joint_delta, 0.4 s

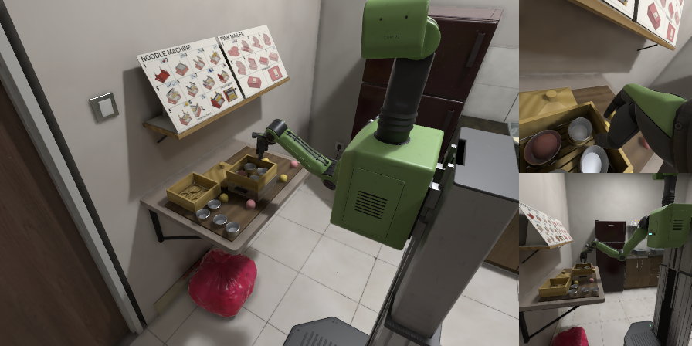R joints 24 24 98 -86 51, 600 -358 152, 21 9 -97, 63 -77 7, 21, tips 15 22 124, 15 73 126, 7 43 74, -10 40 66. Torso joints 735. Base. Camera -4 578 828, 44 -69 -57, -84 -54 -1

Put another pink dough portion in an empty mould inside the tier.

R471565445527564500t500501500i500499500m500500500r500500500 B500500500
